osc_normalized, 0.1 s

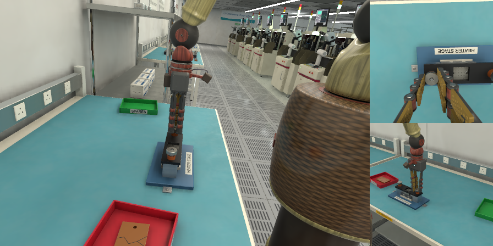R 507 110 951, -1 -1 -100, -39 92 -1, 27. Camera 228 767 1257, 33 -86 -38, -91 -39 11

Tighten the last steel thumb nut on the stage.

[-0.002, 0.000, 0.000, 0.005, 0.002, -0.334, 0.78]
